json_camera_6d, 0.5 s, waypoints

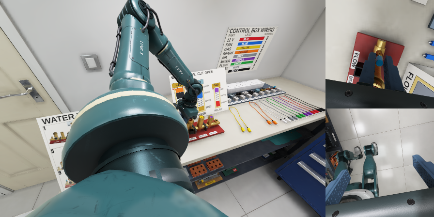R 355 290 -102, 0 78 62, 33 59 -74, 110. L 101 80 601, -13 81 57, -37 -57 73, 16. Base. Head 71 38. Camera 533, 0 -79 -62
{"right": {"position": [0.355, 0.290, -0.102], "rotation": [0.945, -0.202, 0.256, 0.326, 0.586, -0.742], "gripper": 0.110}, "left": {"position": [0.101, 0.080, 0.601], "rotation": [-0.920, 0.109, -0.376, -0.368, -0.572, 0.733], "gripper": 0.016}, "base": [0.000, 0.000, 0.000], "head": [1.238, 0.667]}

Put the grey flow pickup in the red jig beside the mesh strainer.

{"right": {"position": [0.355, 0.290, -0.102], "rotation": [0.945, -0.202, 0.256, 0.326, 0.586, -0.742], "gripper": 0.110}, "left": {"position": [0.100, 0.068, 0.592], "rotation": [-0.921, 0.112, -0.374, -0.368, -0.571, 0.734], "gripper": 0.020}, "base": [0.000, 0.000, 0.000], "head": [1.238, 0.667]}
